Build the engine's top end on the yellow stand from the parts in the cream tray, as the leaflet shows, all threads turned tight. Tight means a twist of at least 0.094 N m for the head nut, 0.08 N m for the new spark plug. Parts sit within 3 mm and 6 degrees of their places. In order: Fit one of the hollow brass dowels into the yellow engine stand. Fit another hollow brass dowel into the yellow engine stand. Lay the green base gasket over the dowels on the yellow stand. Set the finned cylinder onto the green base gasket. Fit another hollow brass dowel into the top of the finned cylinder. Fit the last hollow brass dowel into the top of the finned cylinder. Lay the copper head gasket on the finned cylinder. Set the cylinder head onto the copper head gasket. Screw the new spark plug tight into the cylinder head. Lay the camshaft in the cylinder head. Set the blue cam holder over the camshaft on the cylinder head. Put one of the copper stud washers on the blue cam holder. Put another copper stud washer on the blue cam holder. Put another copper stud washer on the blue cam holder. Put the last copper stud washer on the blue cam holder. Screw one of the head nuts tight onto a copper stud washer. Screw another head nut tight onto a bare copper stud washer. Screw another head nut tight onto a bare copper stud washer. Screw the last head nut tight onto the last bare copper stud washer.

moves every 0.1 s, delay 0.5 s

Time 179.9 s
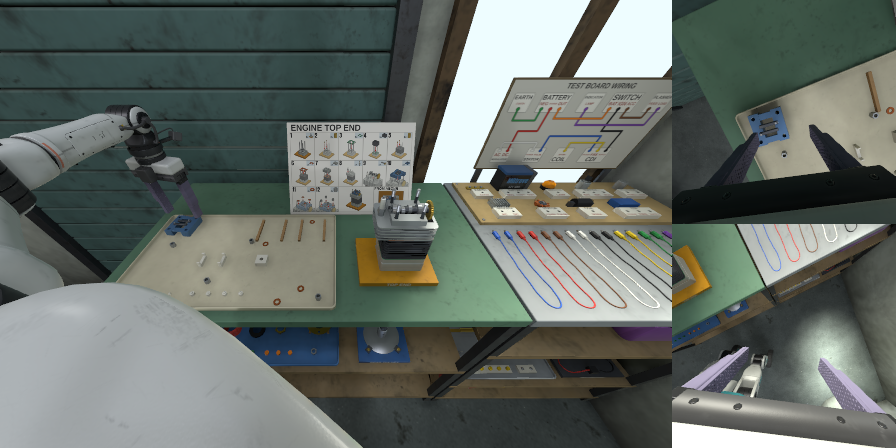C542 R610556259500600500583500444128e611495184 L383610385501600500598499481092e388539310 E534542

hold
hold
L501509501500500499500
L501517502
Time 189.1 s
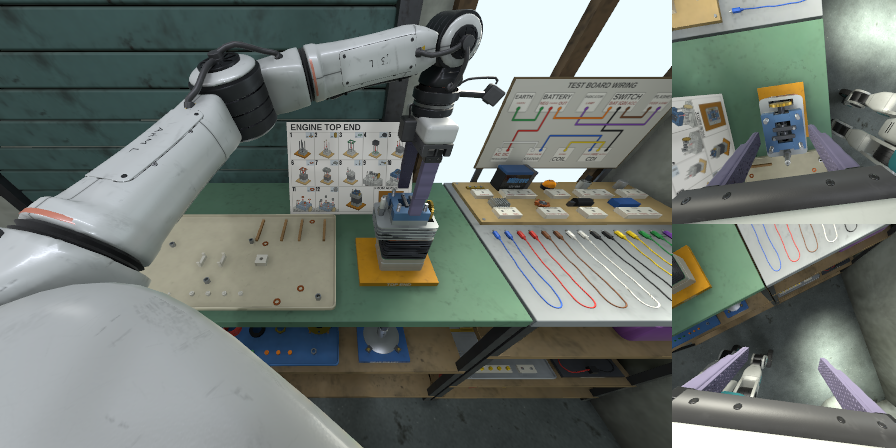C542 R610556259500600500583500444128e611495184 L539572352500600500501500400088e468519333 E534542

L456526484499490500500
L460534486499490501500
L464539488499490501500
L468542489499491501500
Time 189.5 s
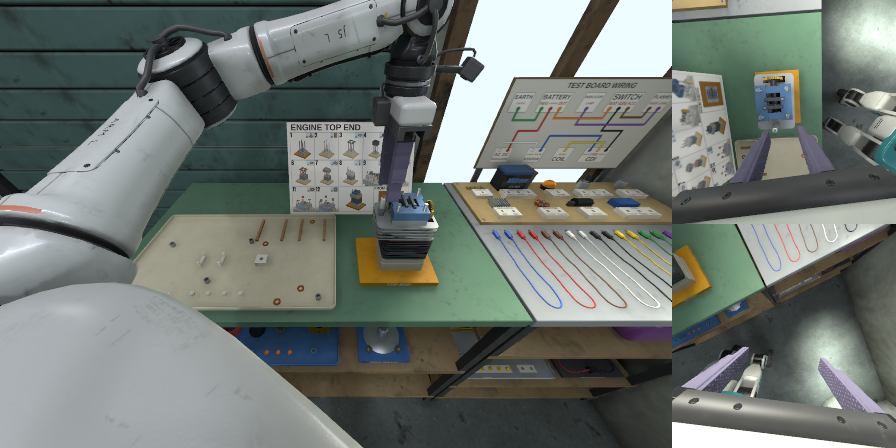C542 R610556259500600500583500444128e611495184 L524565347501600501510501401043e452517335 E534542

L470544490499491500500
L471545491500491500500
L472545491500491500500
L473544490499492501500
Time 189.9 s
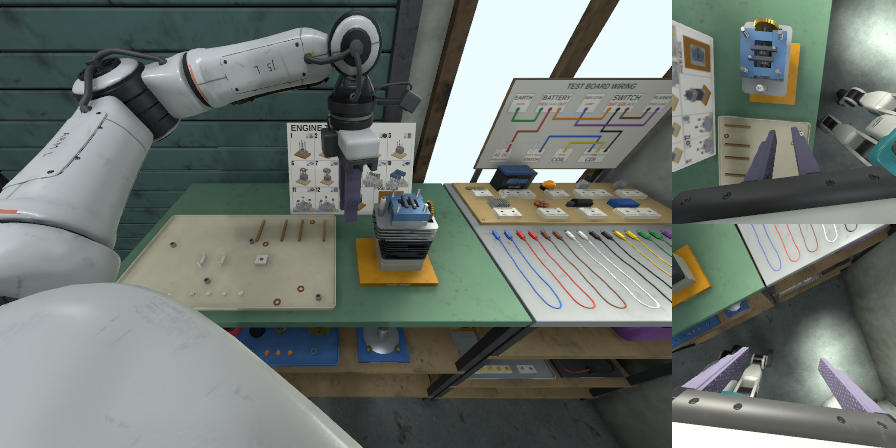C542 R610556259500600500583500444128e611495184 L504576340501600501525501403028e430522335 E534542

L475542491500492501500
L478538493500492500500
L485531495e487507493
L492524497e495504497
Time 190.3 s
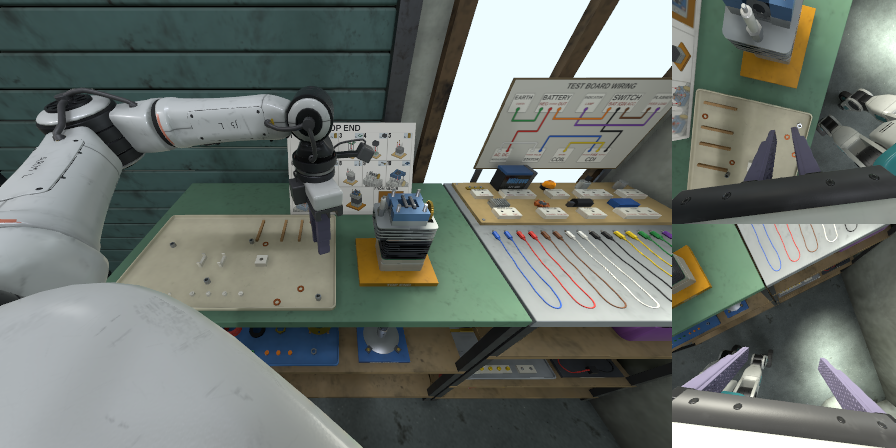C542 R610556259500600500583500444128e611495184 L491595336500600501538500408028e415531331 E534542

L497514499500500500500e499502500
hold
hold
hold
